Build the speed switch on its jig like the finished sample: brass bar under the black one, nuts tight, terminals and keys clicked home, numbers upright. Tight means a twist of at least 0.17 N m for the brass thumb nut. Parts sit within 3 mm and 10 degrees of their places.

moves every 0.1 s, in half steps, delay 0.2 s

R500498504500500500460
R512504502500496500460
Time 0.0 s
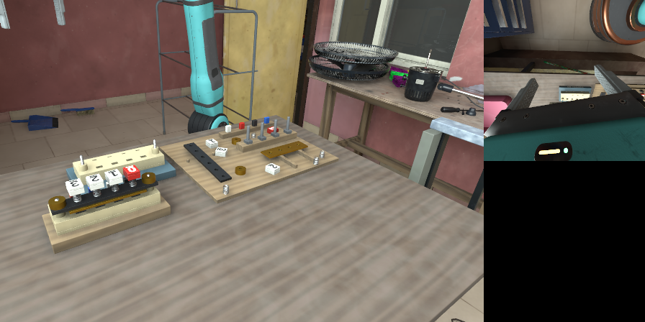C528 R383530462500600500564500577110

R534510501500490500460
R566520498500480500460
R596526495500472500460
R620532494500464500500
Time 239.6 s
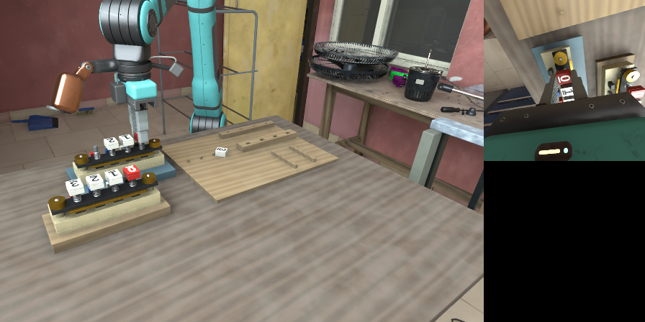C528 R449579421500600501558500419027

hold
R500496504
R506478506498498500500
R516460512498492500500
R543454525498480500500
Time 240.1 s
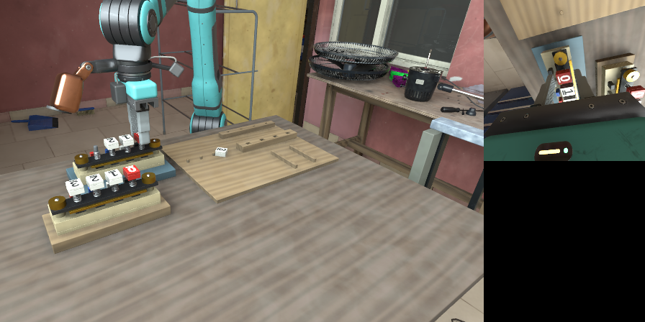C528 R449579421500600501558501419038

R569464540500466500500
R596486555500452500500
R612504567500446500500
R616524570500444498500
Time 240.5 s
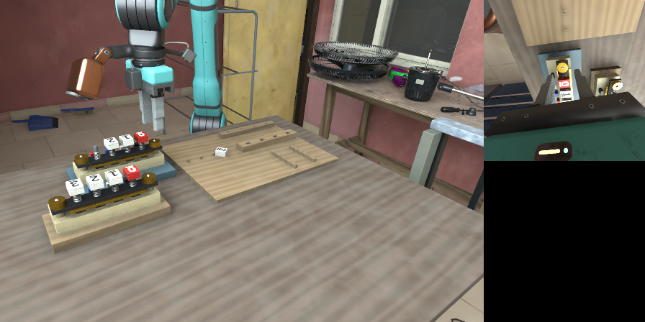C528 R458572425500600500569500428038

R616536568500444498500
R604548561500448498500
R594552555500454500500
R571554544500464498500
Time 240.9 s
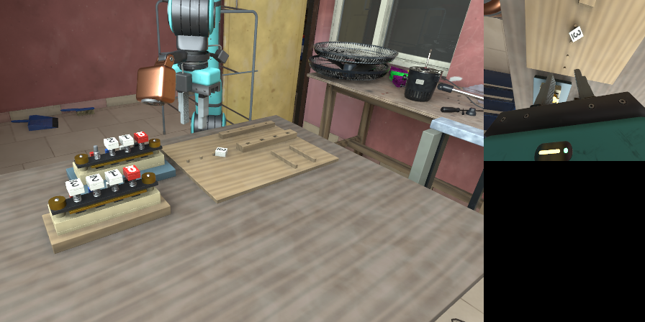C528 R478577437500600500590500456038

R553552532500474498500
R531548519500486498500
R514538510
R504522504
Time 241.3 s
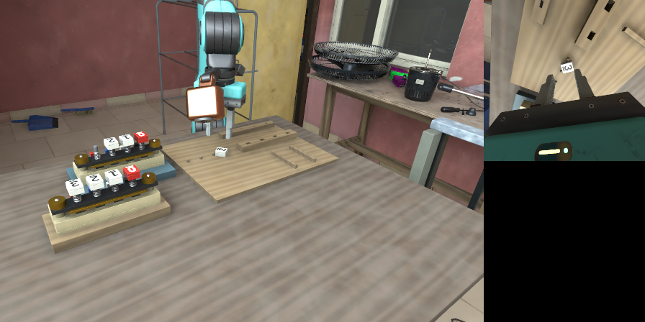C528 R491587444500600500597500476038

hold
R500500502500500500500
hold
hold
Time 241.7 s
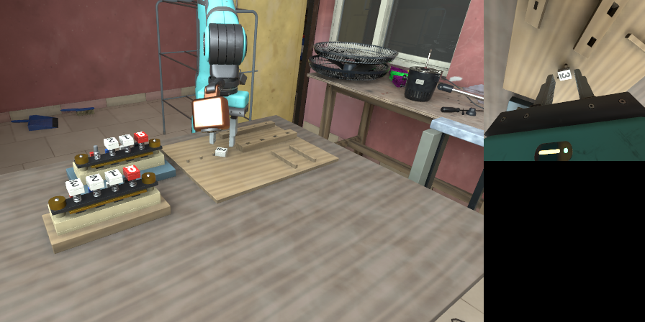C528 R492591445500600500597500478038

R500512504
R500524504500498500500
R500530504
R500524502
R500514504
hold
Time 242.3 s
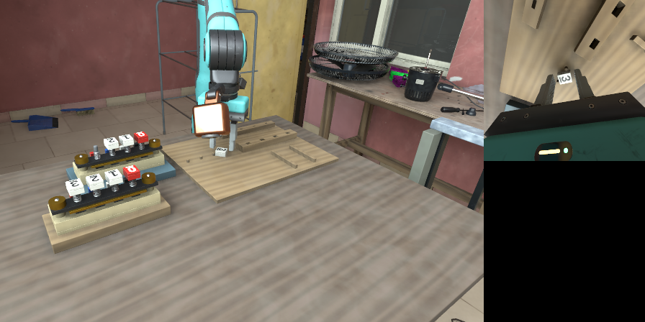C528 R492595445500600500598500478038

hold
hold
R500496502500498500462
hold
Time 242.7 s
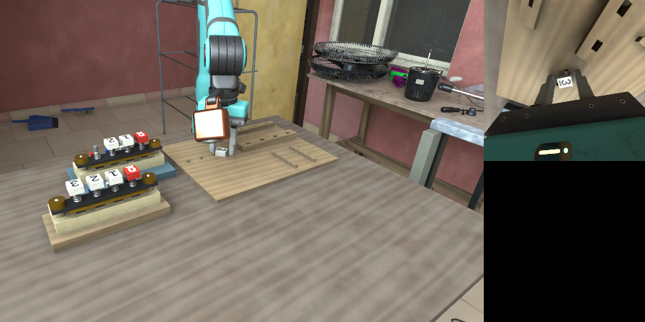C528 R492597445500600500598500479038

hold
R498498502
hold
hold
hold
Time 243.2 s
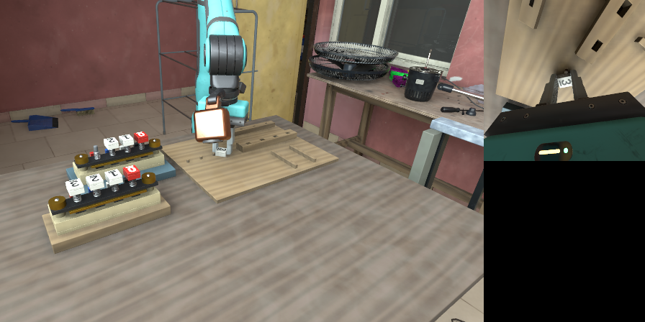C528 R492597445500600500598500479025

R500476502
R496454500500502500500
R478426489498508500500
R453416473498518500500
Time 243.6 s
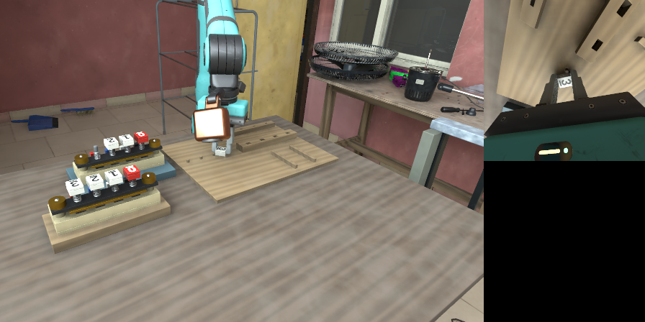C528 R492595445500600500598500479025

R425414456500528500500
R404422443500534500500
R390432435500538500500
R384440432500540500500
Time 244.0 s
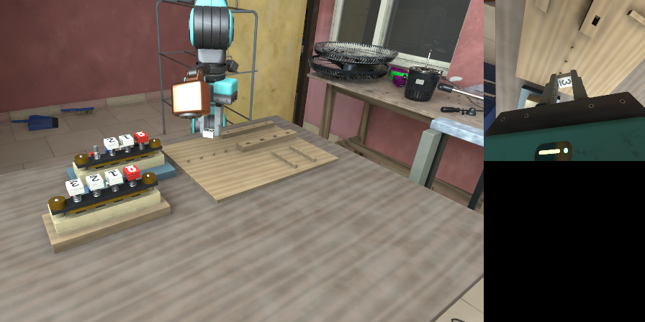C528 R483581439500600500595500468025

R382448430500542502500
R380454430500542502500
R378460430500542502500
R378468430500542502500
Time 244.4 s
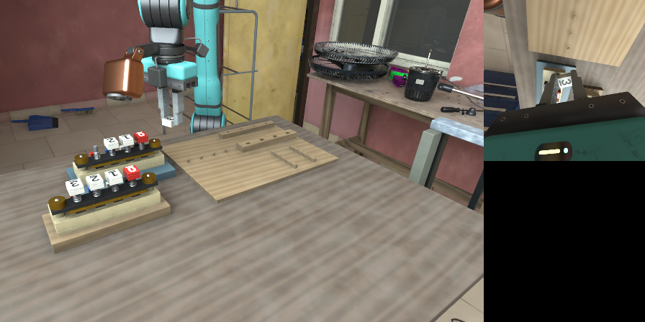C528 R462571427501600500584500445025

R382482432500540502500
R394498437500536502500
R418522452500528502500
R447540470498518502500
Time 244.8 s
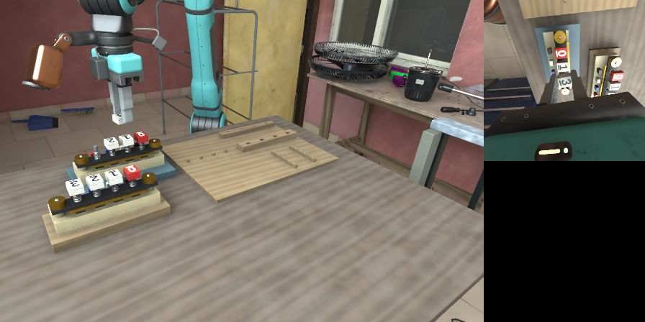C528 R441566414500600500567500426025

R476546487
R492540498498504500500
R498522502
R500510502
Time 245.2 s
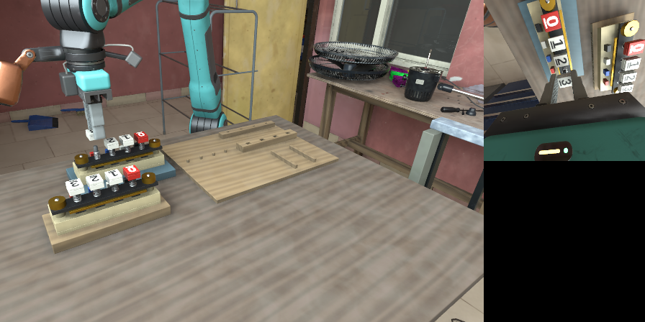C528 R432573408500600500558500419025

R500500502
hold
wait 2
R500500504
R500502504
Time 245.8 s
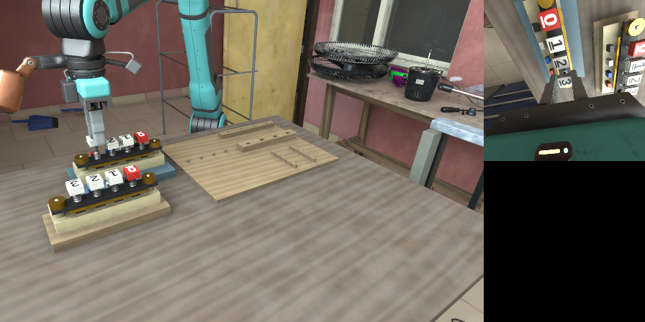C528 R432575408500600500558500418025

R500506504
R500506502
R500508502
R500506502
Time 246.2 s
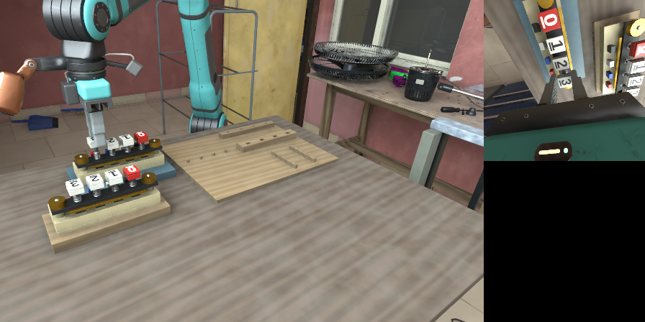C528 R432576408500600500558500418025

hold
hold
hold
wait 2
R500504504
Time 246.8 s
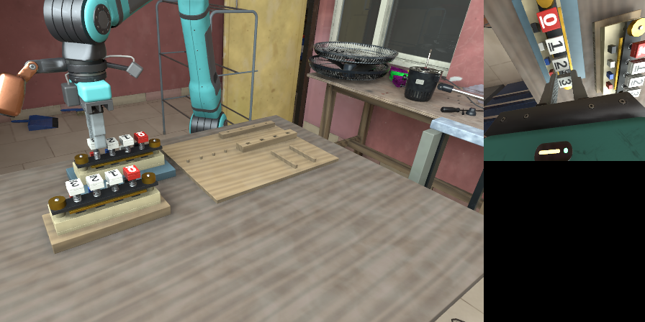C528 R432577408500600500558500418025

R500500504
R500498504
R500502502
R500506502
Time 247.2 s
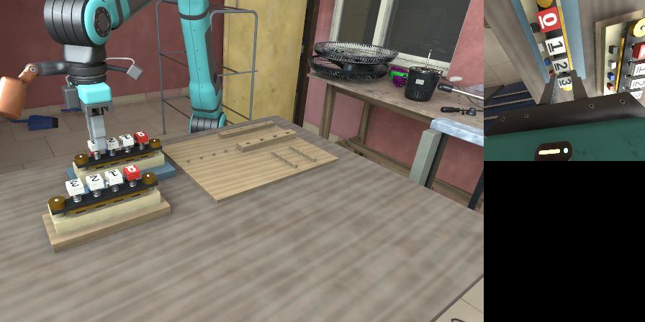C528 R432578408500600500558500418025

R500508502
R500510502
R500514502
hold
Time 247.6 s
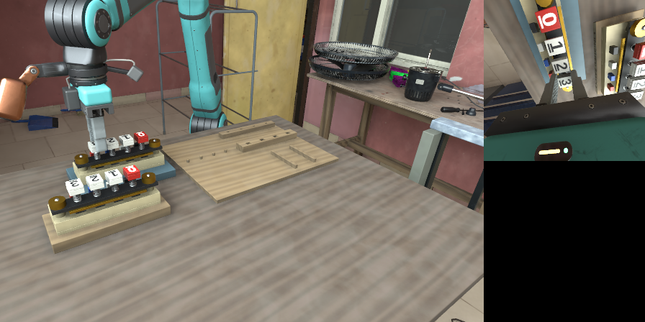C528 R432579408500600500558500418025

R500514502
R500516502
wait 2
R500514502502500500500
hold
R500498502500500500500
hold
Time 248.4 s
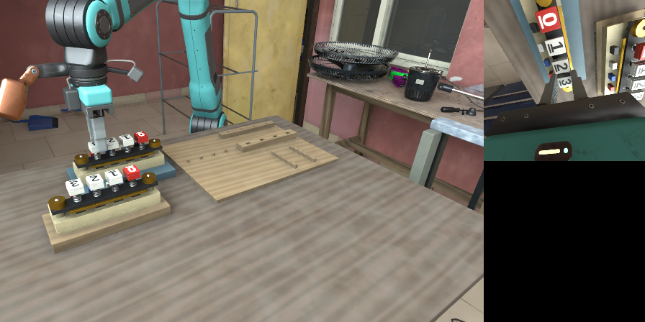C528 R432579408499600500558500418025

hold
hold
hold
R500494502
R500492502
R500490502
hold
hold
R500496504500500500500
hold
hold
R500496502
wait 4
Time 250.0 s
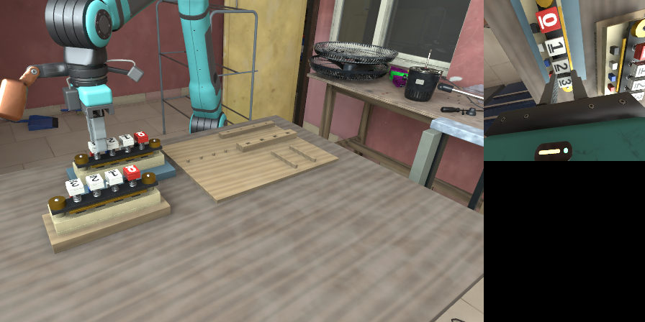C528 R432579408500600500558501418025

hold
R500496502500500500515
hold
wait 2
R498486504498500500500
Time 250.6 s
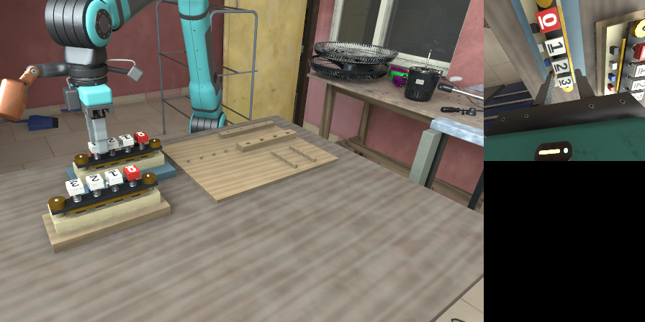C528 R432579408500600500558501418040

R498464504
R500434508
R502410514
R507400532
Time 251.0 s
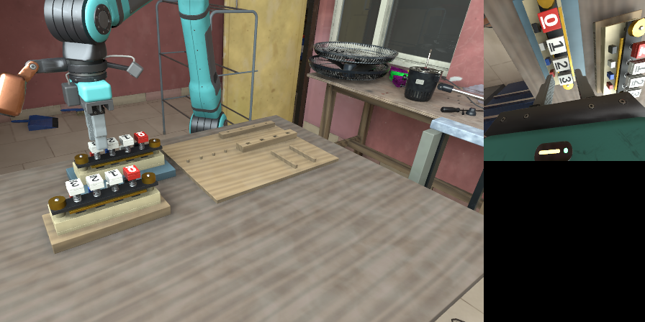C528 R432575408500600500558500418040

R512404552
R514420568
R514436570
R512454560
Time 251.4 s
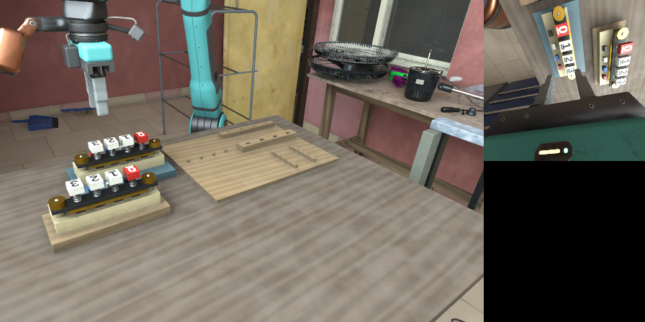C528 R433559414499600500558500418040

R509468548
R507480532
hold
hold
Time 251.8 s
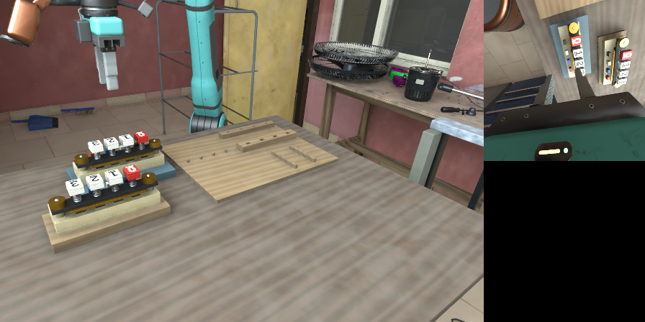C528 R435551424499600499558500418040

R500498504
hold
hold
hold
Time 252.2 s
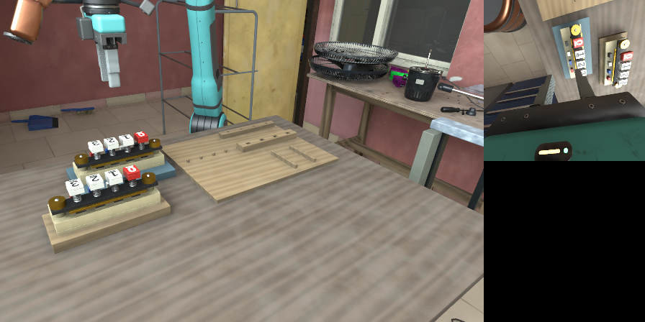C528 R435551425499600500558500418040

hold
hold
hold
hold
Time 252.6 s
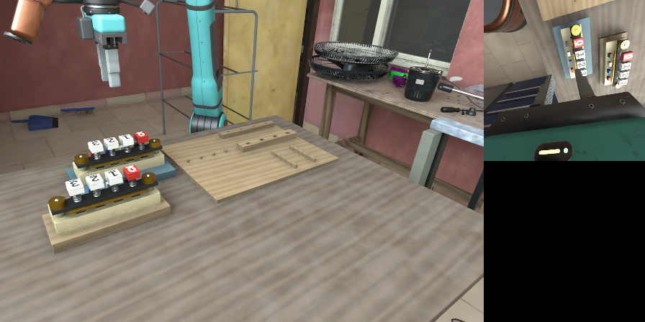C528 R435551425499600500558500418040

done
